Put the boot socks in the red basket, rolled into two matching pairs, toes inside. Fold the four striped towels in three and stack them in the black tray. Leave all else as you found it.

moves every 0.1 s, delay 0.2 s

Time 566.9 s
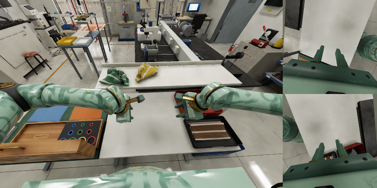C547 R547609313475592530500469595038e628553269 L487609310520593532508531405038e404558292 E497548

R470474508 L476475508499500501500
R471478509499500500500 L477480510
R473483511498500500500 L477484512498500501503
R473487513498499500500 L478488514
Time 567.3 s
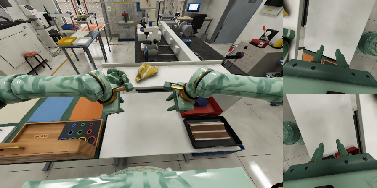C547 R534598316475592529499470595041e619550282 L476598313519593531508530405038e395549288 E497548

R473488515498499500500 L479490515498500500500
R473489515498500500500 L478491516498500500500
R474489515498500500500 L478491516498500500500
R474489515498500500500 L479491515498500500500
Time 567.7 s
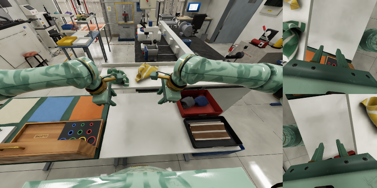C547 R522592322475593526498473596041e608546293 L467593320519594528507527404041e388545283 E497548

R474490514498500500500 L479491515497500500500
R474490515498500500500 L479490515
R474489515498499500503 L478491515498500500500
R474489515498499501500 L479491515498500500500
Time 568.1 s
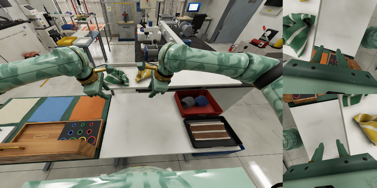C547 R510588330476595522498477597041e593542302 L457588327519595525507524403041e383543278 E497548

R474489514498500501500 L479491515498500500500
R474489514498500500500 L479490515498500500500
R474489515 L479491515498500500503
R474490514499500500500 L479491515498500500500
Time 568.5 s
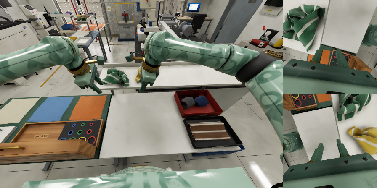C547 R499583336476595518498481598044e581539306 L448585334520596521507520402041e381542276 E497548

R476491513498500501500 L481492514498500500500
R483493510 L486493510
R489495506 L492495506499500500500
R495497502500500500500 L496497502
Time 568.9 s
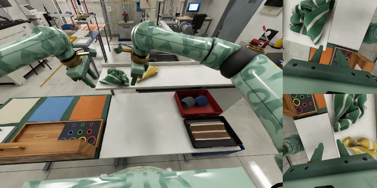C547 R490580341475596516498483599044e572537308 L441582339520596518507517402044e381541276 E497548

R499498500
L500500500
hold
R500500500
R499501502500500499500
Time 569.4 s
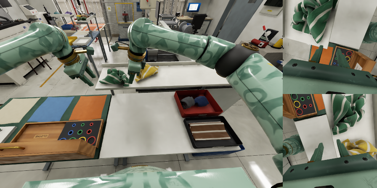C547 R488579342475596515498484599044e568537308 L439581340520596518507517402044e381540276 E497548

R498503504499500498500
R496506507497500496500
R494510511496500495500
R493511514496499494500
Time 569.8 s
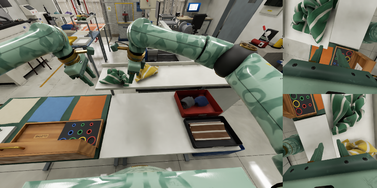C547 R487580344477596514497485599044e564537309 L439581341520596518507517402044e381540276 E497548

R493512515496500494500
R492511514496500493500
R492512514496500493497
R493512514495500493500
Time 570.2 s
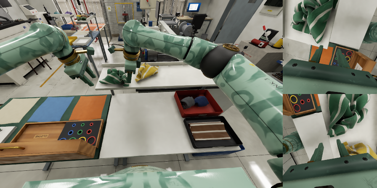C547 R485584349485598508496491600044e555538308 L439581340520596518507517402044e381540276 E497548

R494512513496500494500
R495512509498500496500
R497512506499500498500
R498512504500500499500
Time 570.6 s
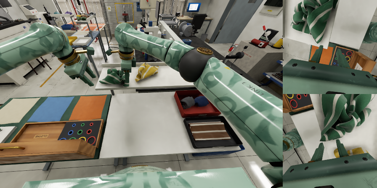C547 R482590355495600500495500600041e534539304 L439581340520596518507517402044e382540276 E497548

R499511502
R499508501
R500505501
hold
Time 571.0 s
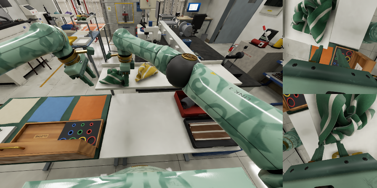C547 R481595357497600499495501600041e530541302 L439581340520596518507517402044e381540276 E497548

hold
hold
R501500499
R501502499500500499500
R502503500
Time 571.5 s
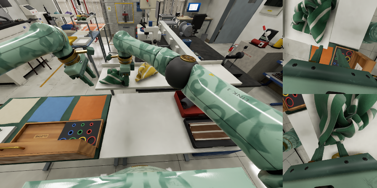C547 R481596357497600500495500600041e529542302 L439581340520596518507517402044e381540276 E497548

R501504500500500498500
R502503500
R501502499
hold
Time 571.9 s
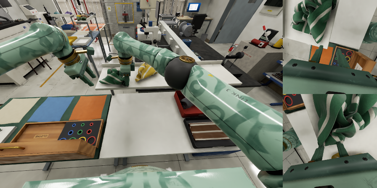C547 R481597357498600499495501600041e528542302 L439581340520596518507517402044e381540276 E497548

hold
R500500499
hold
hold
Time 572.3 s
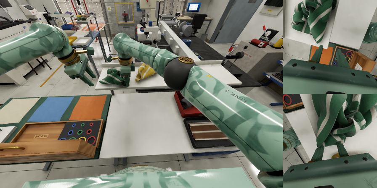C547 R482598357499600500495500600041e529543302 L439581340520596518507517402044e382540276 E497548

hold
R500500500
R500501500
R500502499
R500502499
hold
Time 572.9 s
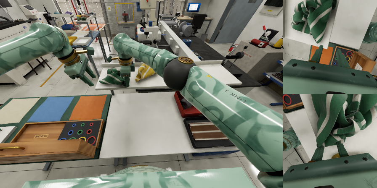C547 R482598357499600500495500600041e528543302 L439581341520596518507517402044e381540276 E497548

hold
R500502499500500500494
hold
hold
